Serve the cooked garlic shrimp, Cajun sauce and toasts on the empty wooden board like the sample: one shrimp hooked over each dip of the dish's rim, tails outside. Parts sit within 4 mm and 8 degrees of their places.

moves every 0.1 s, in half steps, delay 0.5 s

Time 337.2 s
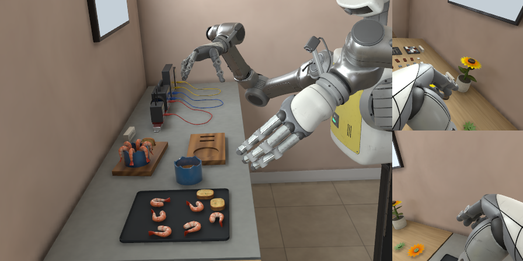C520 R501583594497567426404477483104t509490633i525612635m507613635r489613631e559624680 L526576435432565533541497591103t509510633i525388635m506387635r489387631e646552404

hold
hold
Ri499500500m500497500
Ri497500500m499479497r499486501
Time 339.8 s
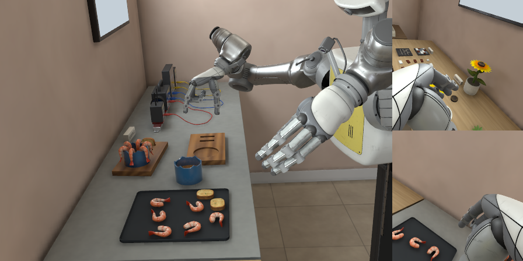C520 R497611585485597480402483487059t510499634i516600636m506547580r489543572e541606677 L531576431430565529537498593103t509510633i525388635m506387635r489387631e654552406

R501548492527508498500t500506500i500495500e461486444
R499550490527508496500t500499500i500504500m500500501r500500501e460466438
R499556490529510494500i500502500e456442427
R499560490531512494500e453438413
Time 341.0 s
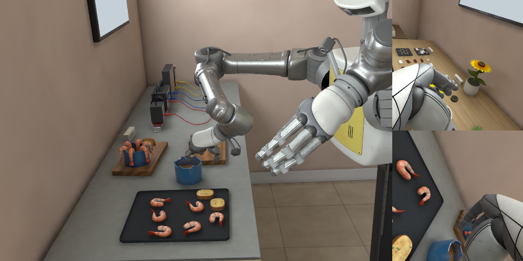C520 R496651580497583556400492506049t511507634i517596635m507547581r489543571e508580630 L531576431430565530537497593103t509510633i525388635m506387635r489387631e655552406

R502520502500500500500e500502482
Re501502492
R502500502
R502498502
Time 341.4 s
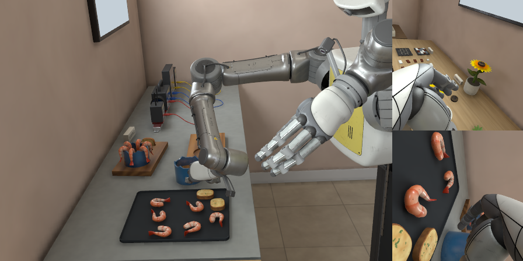C520 R495673578508564576401496514049t511506634i517596635m507547581r489543571e504586605 L530576431430565530537497593103t509510633i525388635m506387635r489387631e655552406

hold
hold
hold
R503496505
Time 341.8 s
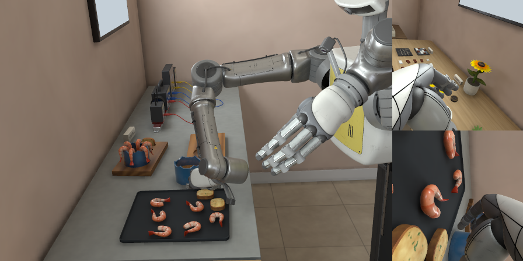C520 R495677579509564577401496515049t511506634i517596635m507547581r489543571e505587599 L531576431430565530537497593103t509510633i525388635m506387635r489387631e655551406

hold
R502498502
hold
hold
R502510500498498500500e502504488
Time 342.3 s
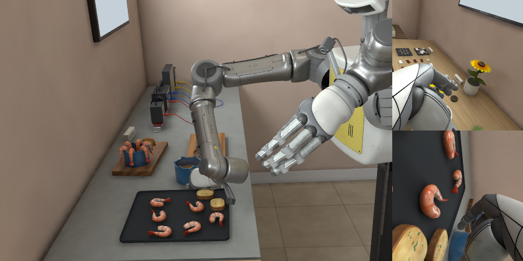C520 R495676579508564576401496514049t511506634i517596635m507547581r489543571e505587600 L531576431430565530537497593103t509510633i525388635m506387635r489387631e655551406

R500522500e500502486
R500524500e500504482
R500520500e500502482
R502514500e503504480
R502512502e502502482
R502510502e502500482
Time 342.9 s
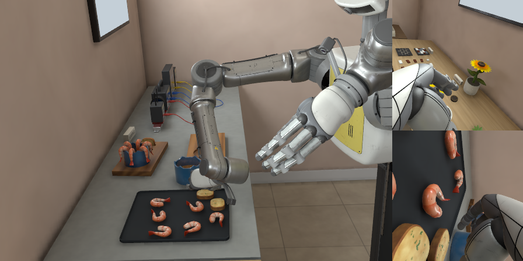C520 R495678579508564576401496514049t511506634i517596635m507547581r489543571e505587599 L531576431430565530537497593103t509510633i525388635m506387635r489387631e655551406

R502506502e502498484
Re501496490 Le494504497
R502500502
hold
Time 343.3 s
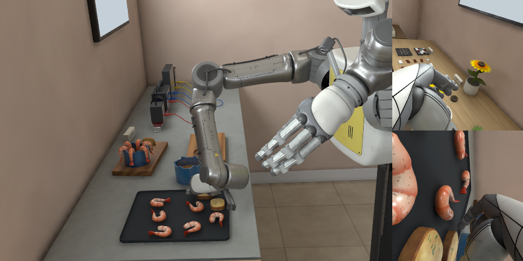C520 R495682578508564576401496514049t511506634i517596635m507547581r489543571e505587595 L531576431430565530537497593103t509510633i525388635m506387635r489387631e655552406

Rt500501500i500497500
Rt501504500i500494500
Ri500494500
Ri500494500
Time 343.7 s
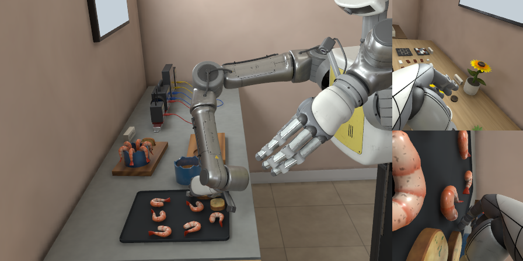C520 R495684578508564576401496514049t511506634i517596635m507547581r489543571e505586593 L531577431430565530537497593103t509510633i525388635m506387635r489387631e655551406

Rt501503500i500495500
Rt501503500i500495500
Ri500495500
Rt501502500i500495500
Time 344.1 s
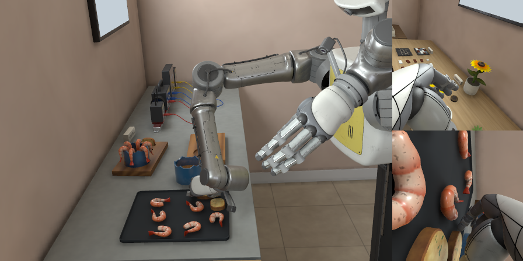C520 R495684578508565576401496514045t512508634i517592635m507547581r489543571e505586593 L531576431430565530537497593103t509510633i525388635m506387635r489387631e655552406

Rt499500500i500499500m500500499
Rt500505500i500495500m500500497r500501498
Rt500506500m500500496r500500497
Rt500507500i500494500r500500497
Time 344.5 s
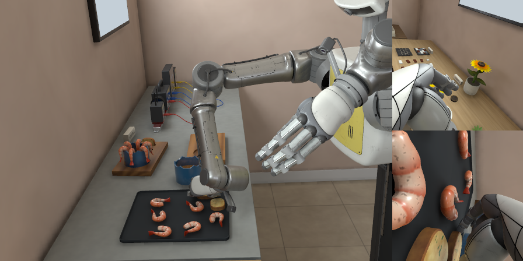C520 R495684578508565576401496514039t512511634i517586635m507547581r489543571e505586593 L531576431430565530537497593103t509510633i525388635m506387635r489387631e655552406

Rt500507499m500500497r500500497
Rt500507499i500494499m500500497r500500497
Rt500507499i501493499m500500497r500500497
R502498502t500506500m500500497r500500497
R502492502
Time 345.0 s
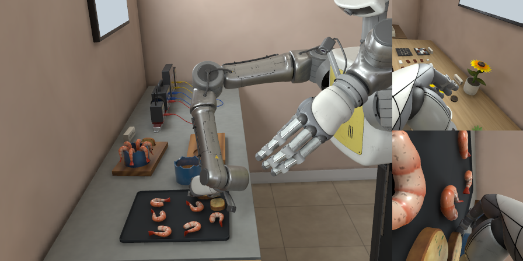C520 R495684578508565576401496514037t512512634i516583636m507547577r489544569e505586593 L531576431430565530537497593103t509510633i525388635m506387635r489387631e655552406

R502482502t500506500m500500497r500501498
R502468502t500507500e499468492
R502456502t500507500r500501499e502448482
R502436502t500507499r500501499
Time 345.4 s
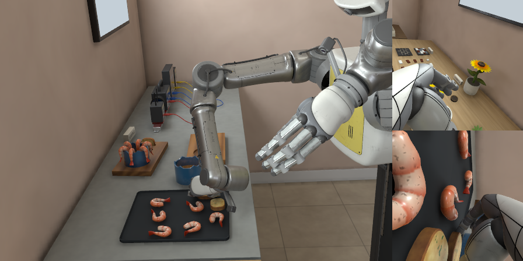C520 R495684578508565576401496514036t512513634i516583635m507547574r489544566e505586593 L531576431430565530537497593103t509510633i525388635m506387635r489387631e655552406

R501418506498502500500t500506499
R500414518494512501500t499506499e506424531
R500420532490522503500t499506500e511418534
R500434546487532506500t499506500e511432550
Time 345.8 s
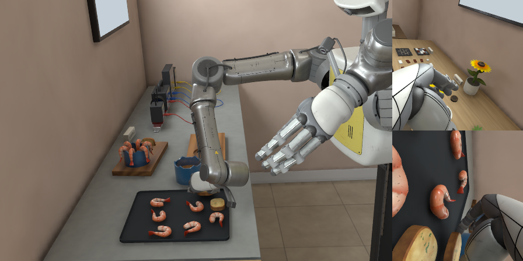C520 R495679579508565576401496513036t512513634i517583635m507547571r489544563e505583593 L531576431430565530537497593103t509510633i525388635m506387635r489387631e655552406

R500446557482540512500t499506500
R501458563481544518500t499507500
R503468567481544522500t499507500
R505474565480542526500t499507499
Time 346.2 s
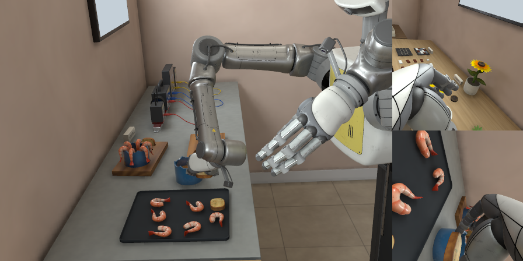C520 R495662581511567573402496519036t512513634i517583635m507547571r489545563e506567595 L531576431430565530537497593103t509510633i525388635m506387635r489387631e655552406

R505478563482540530500t499507499
R506482561483540532500t499507499
R508484562483538534500t499506500
R508486560485536534500t499506500
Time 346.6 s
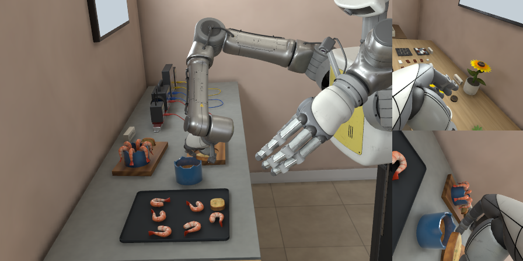C520 R496653590522577560411491544036t512513634i517583635m507547571r489545563e509555610 L531576431430565530537497593103t509510633i525388635m506387635r489387631e655552406

R508488560485536536500t499506500
R508490560483534538500t499507499
R508490560483534538500t499507499
R510492560485534538500t499507499
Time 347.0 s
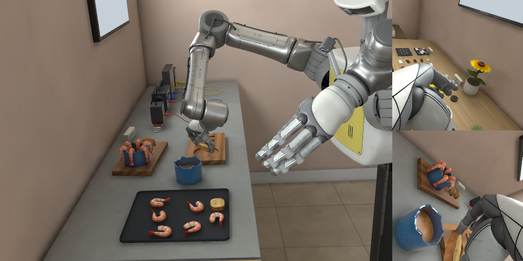C520 R496648603519589541432482571036t512513634i517583635m507547571r489545563e513551628 L531576431430565530537497593103t509510633i525388635m506387635r489387631e655552406

R510494560485534538500t499506500
R510494560483536536500t499506500
R510494560481536536500t499506500e545502557
R510496562483538534500t499507500
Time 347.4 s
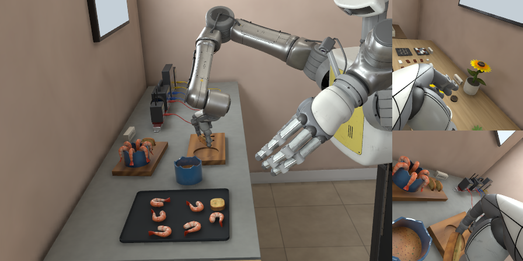C520 R497646617500597524463478590036t512513634i517583635m507547571r489545563e520549644 L531576431430565530537497593103t509510633i525388635m506387635r489387631e655552406

R509498564483540532500t499507499
R509500566482542528500t499507499
R507500566483542524500t499507499
R507500568485546520500t499506500
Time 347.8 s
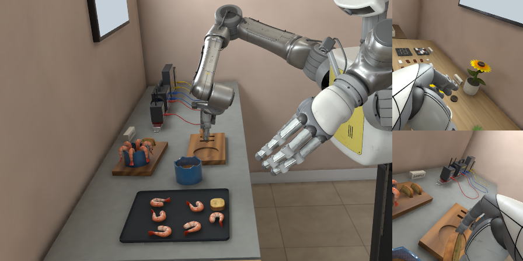C520 R498645628480597515490483598036t512513634i517582635m507547571r489545563e529550659 L531576431430565530537497593103t509510633i525388635m506387635r489387631e655552406

R507500568487550518500t499506500
R505500567490550513500t499506500
R505504567491552507500t499507499
R503504565495554503500t499507499
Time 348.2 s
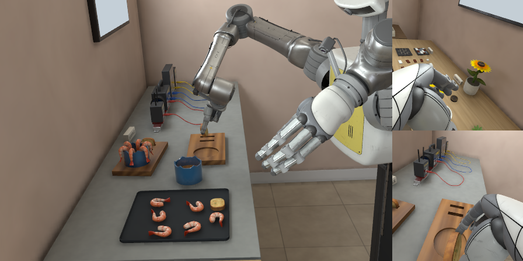C520 R499644643459590512527500596036t512513634i517583635m507547571r489545563e540551672 L531576431430565530537497593103t509510633i525388635m506387635r489387631e655552406

R503506565500554500500t499507499
R501508563502552498500t499506500
R501510563506552497500t499506500
R499512563511552493500t499506500
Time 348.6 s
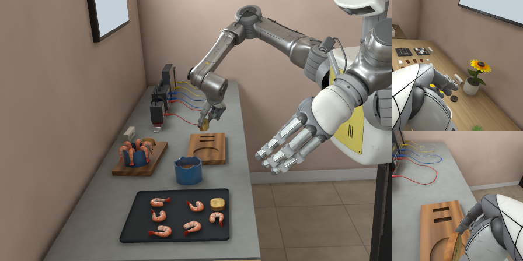C520 R500645658454587520559513579036t512513634i517582635m507547571r489545563e551553680 L531576431430565530537497593103t509510633i525388635m506387635r489387631e655552406

R500518561513552494500t499507500
R500524559517550494500t499507499
R500530559519546495500t499507499
R501538551519540497500t499507499
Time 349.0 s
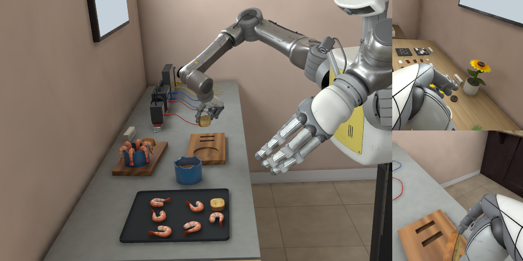C520 R500646673466587537586513549036t512513634i517582635m507547571r489545563e552556682 L531576431430565530537497593103t509510633i525388635m506387635r489387631e655552406

R500546540516532498500t499506500
R500558528512522500500t499506500e463546477
R502566516506512501500t499506500e469546479
R503556506t499507500e478536485
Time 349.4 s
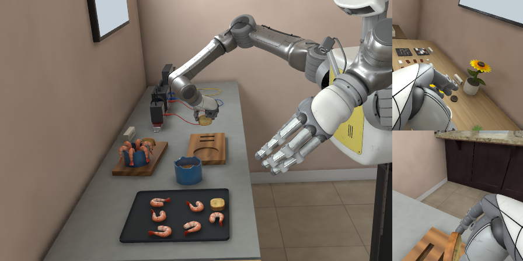C520 R501651687489583555599505513036t512513634i517583635m507547571r489545563e546562680 L531576431430565530537497593103t509510633i525388635m506387635r489387631e655552406

R502538500500500502500t499507499e485526490
R502518500t499507499
Rt499507499
R502498498500500500500t499506500
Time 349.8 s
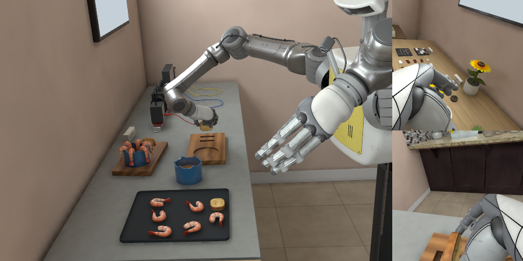C520 R501663696504576564600503491036t512513634i517582635m507547571r489545563e537572675 L531576431430565529537498593103t509510633i525388635m506387635r489387631e655552406

Rt499506500
R502500500t499506500
R500510500502500500500t499507499
R498520498504500499500t499507499
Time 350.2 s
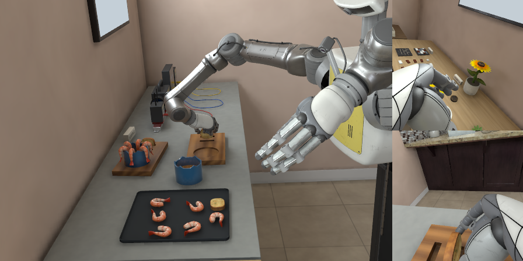C520 R501670697504576565599503490036t512513634i517583635m507547571r489545563e534578673 L531576431430565530537498593103t509510633i525388635m506387635r489387631e655552406

R498522498t499507499
R500518498t499506500
R502512500t499506500
R504510501t499506500
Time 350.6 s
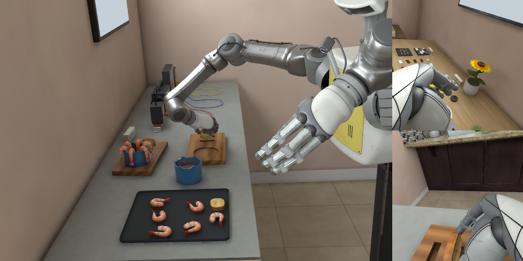C520 R501671696504576565599503490036t512513634i517582635m507547571r489545563e534578673 L531576431430565530537497593103t509510633i525388635m506387635r489387631e655552406

Rt499507500
Rt499507499
Rt499507499
Rt499507499
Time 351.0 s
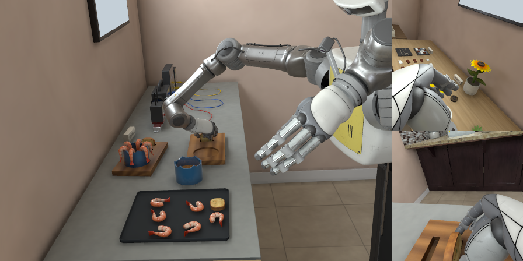C520 R501675696505575566599502490036t512513634i517582635m507547571r489545563e532582671 L530576431430565530537497593103t509510633i525388635m506387635r489387631e655552406

Rt499506500
Rt499506500
R502498498t499506500
Rt499507500
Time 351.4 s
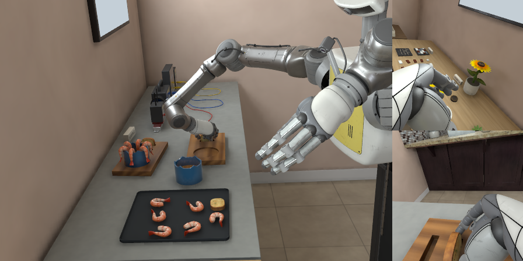C520 R501676696505575566599502490036t512513634i517583635m507547571r489545563e532583671 L531576431430565530537498593103t509510633i525388635m506387635r489387631e655552406

Rt499507499
Rt499507499
Rt499507499
Rt499506500
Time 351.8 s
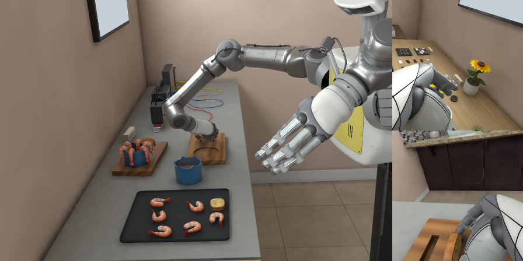C520 R501676696505575566599502490036t512513634i517582635m507547571r489545563e532583671 L531576431430565530537497593103t509510633i525388635m506387635r489387631e655552406

Rt499503500i500497500
Rt500500501i500500501
Rt500499500i500501500
hold
Rt500499499i500501499
Ri500501500
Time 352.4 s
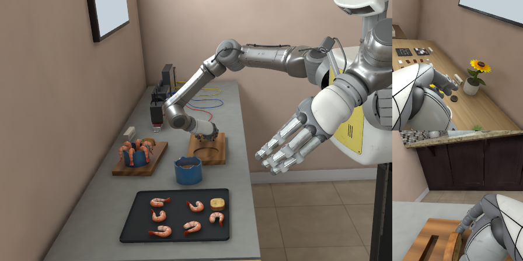C520 R501676696505575566599502490036t512513634i517583635m507547571r489545563e532583671 L531576431430565530537497593103t509510633i525388635m506387635r489387631e655552406

Rt499495500i500506500m500500501
Rt499493500i500511500m500500505r500499504
Rt499494500m500500506r500499506
Rt500498500m500500506r500499506
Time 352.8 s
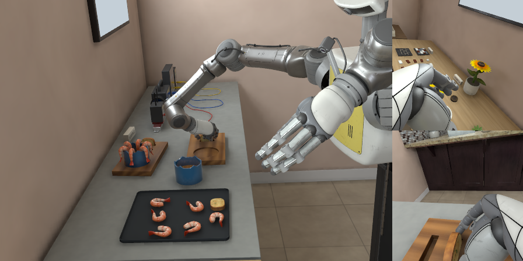C520 R501676696505575566599502490039t512511634i517584636m507547571r489545563e532583671 L531576431430565530537497593103t509510633i525388635m506387635r489387631e655552406

Rt500501500m500500505r500499505
Rt500502500
hold
Rm500500501r500500501
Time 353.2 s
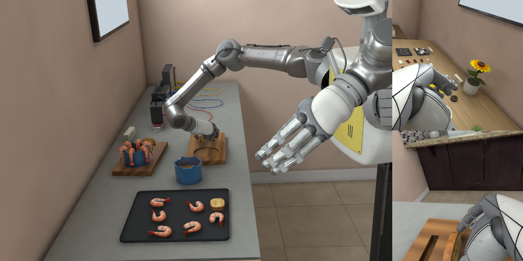C520 R501676696505575566599502490048t511506634i516592635m507547573r489545565e532583671 L531576431430565530537497593103t509510633i525388635m506387635r489387631e655552406

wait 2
R498492500
R496482499
R500468500
R502458500
R502456500
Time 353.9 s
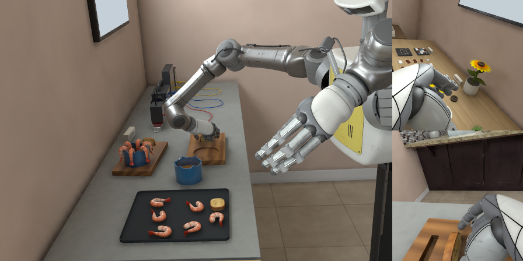C520 R501676696505575566599502490049t511506634i516596635m507547580r489543571e532583671 L531576431430565530537497593103t509510633i525388635m506387635r489387631e655552406

R504458501
R504460501
R504466499
R504478499
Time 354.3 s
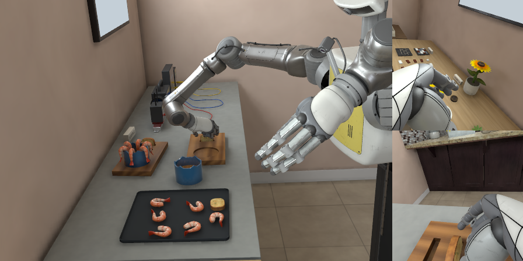C520 R500672696505575566599502490049t511506634i516596635m507547580r489543571e532580671 L530576431430565530537497593103t509510633i525388635m506387635r489387631e655552406

hold
hold
hold
Rt500499500i500503499m500500501
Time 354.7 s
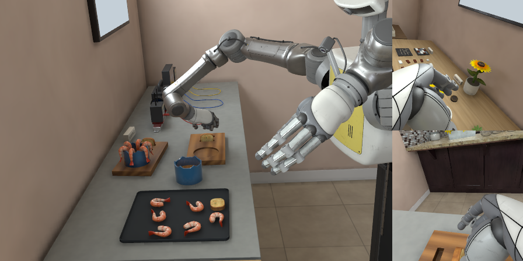C520 R501664696505575566599503490049t511506634i516596635m507547580r489543571e535574673 L531576431430565530537498593103t509510633i525388635m506387635r489387631e655552406

Rt498488500i501515496m499505512r500500506
Rt496473496i504531489m498531536r498510528
Rt495461485i507538482m499567538r497548549
Rt496467482i507532481m501586520r496589535
Rt498480485i505518486m502567498r497583512
Rr503555489
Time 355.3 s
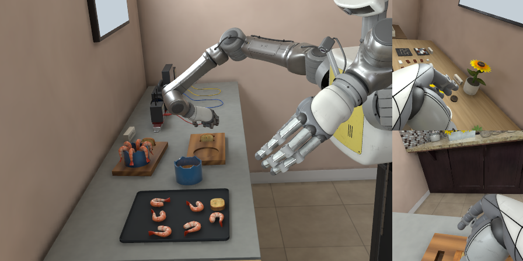C520 R501661696505575566599502490049t511506634i516596635m507547580r489543571e536573674 L531576431430565530537497593103t509510633i525388635m506387635r489387631e655552406

Rt500497496m500512494r504520490
Rr504510494
R502488498t500499499
R501470496498502500500
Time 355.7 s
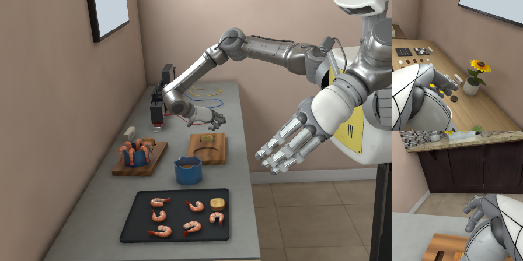C520 R501661696505575566599502490104t506470623i523635619m505607623r485585621e536573674 L531576431430565530537497593103t509510633i525388635m506387635r489387631e655552406

R498456486492508503500r500501499
R494454469485516506500
R492460454480520513500
R490466442476524525500
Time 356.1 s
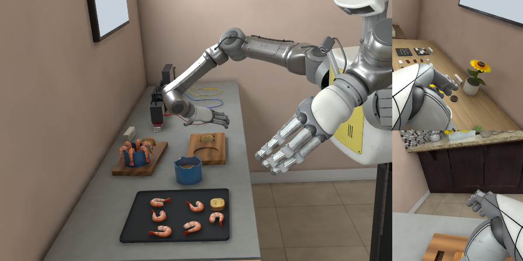C520 R501661696505575566599502490104t506462615i525642612m507642613r488640611e536573674 L531576431430565530537497593103t509510633i525388635m506387635r489387631e655552406

R490474438475526535500t500504503i500497504m500496504r500496504
R492480438474524541500t501507506i500493507m500493507r500493507
R494486441474520543500t501509509i500490509m500490509r500490510
R494488441474518545500t501512509i500489510m500489510r500489510
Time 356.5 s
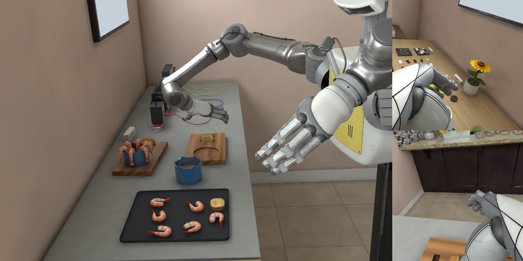C520 R500654692507579561599504484104t506461615i525642612m506643612r489643608e538569675 L531576431430565530537498593103t509510633i525388635m506387635r489387631e655552406

R494492439472516545500t501506505i500490509
R495494437470514544500t500504502i500495504m500495504r500494504
R493494432464516539500i500496503m500496503r500496503
R490494428459516533500i500498501
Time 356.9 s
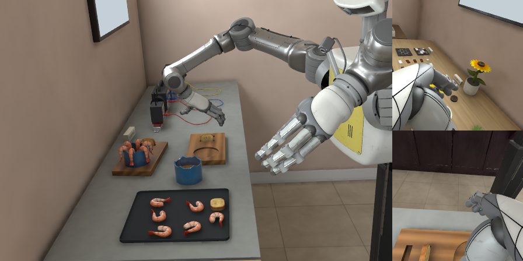C520 R497649678496589545591522465104t506464617i525639615m506640616r489640611e547564681 L531576431430565530537497593103t509510633i525388635m506387635r489387631e655552406

R488498426454518526500t500501500
R486502423451520515500t500499499m500499500
R484504423451524507500t500501500e502510502
R483506421451528501500
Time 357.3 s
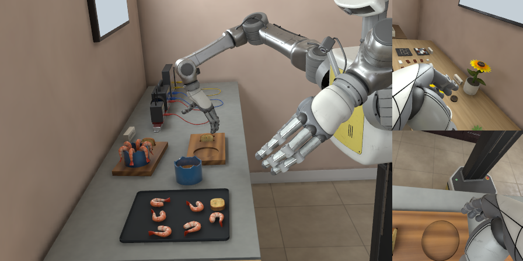C520 R494647666474591532577540450104t507474626i525628625m506629625r489630621e560561688 L531576431430565530537497593103t509510633i525388635m506387635r489387631e655552406

R483510421455532502500
R485520419461534505500
R488526426471532508500
R492530440480526511500
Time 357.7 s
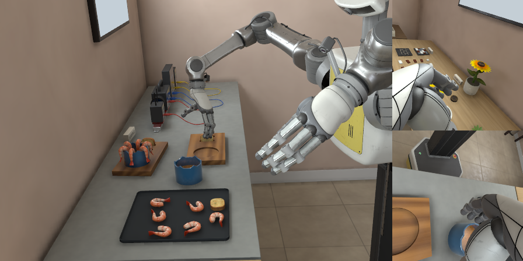C520 R490646647456590507558534426104t507475626i525626627m506626627r489627623e567562691 L531576431430565530537497593103t509510633i525388635m506387635r489387631e654552406

R498536457488520512500
R500544472494512511500
R502546484497506510500
R503542494
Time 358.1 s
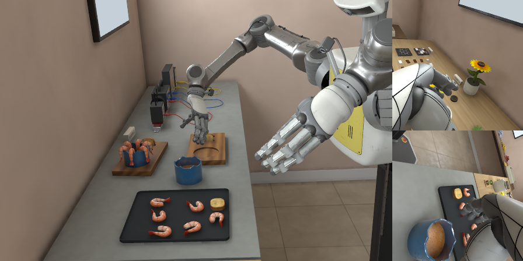C520 R486649629454588488538507408104t507476626i525626627m506626627r489627623e565565691 L530576431430565530537497593103t509510633i525388635m506387635r489387631e654552406

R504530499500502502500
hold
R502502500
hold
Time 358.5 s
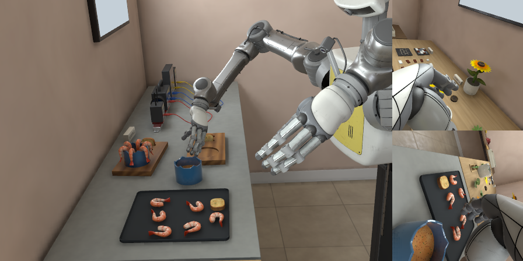C520 R484656619446583488523500403104t507476626i525626627m506626627r489627623e564571692 L531576431430565530537497593103t509510633i525388635m506387635r489387631e654552406

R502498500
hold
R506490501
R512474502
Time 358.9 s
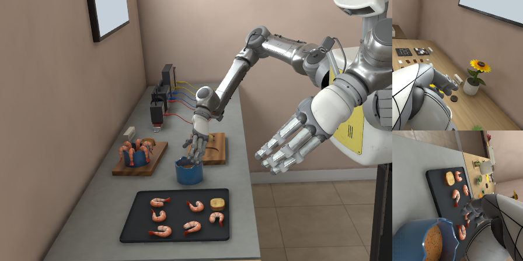C520 R484663618444582488521500402104t507476626i525626627m506626627r489627623e563576692 L531576431430565530537497593103t509510633i525388635m506387635r489387631e654552406

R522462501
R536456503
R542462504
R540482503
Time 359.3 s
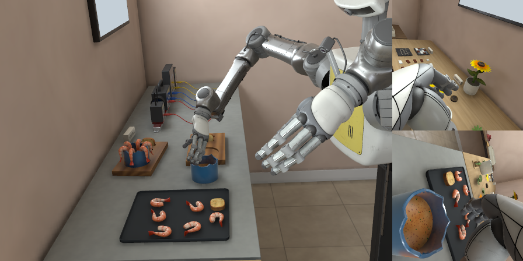C520 R484663618444582488521500402104t507476626i525626627m506626627r489627623e563576692 L531576431430565530537497593103t509510633i525388635m506387635r489387631e654552406

R528510504
R516534502
R508542501
R504538501
